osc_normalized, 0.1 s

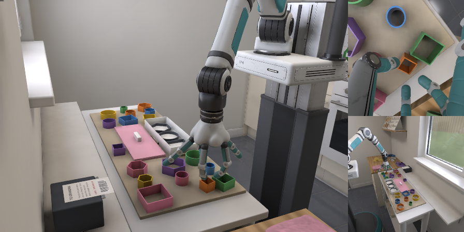R 532 322 76, 0 0 -100, 18 98 0, 45, tips 0 -30 147, 113 -36 129, 18 25 146, -18 25 146, -111 -36 131. Base. Camera 931 947 496, -40 -85 -34, -91 41 2

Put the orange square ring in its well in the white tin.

[-0.001, 0.002, -0.019, 0.006, -0.002, -0.002, 0.43, 0.000, 0.000, 0.000, 0.000, 0.000, 0.000, 0.000, 0.000, 0.000, 0.000, 0.000, 0.000, 0.000, 0.000, 0.000, 0.000, 0.000, 0.000]
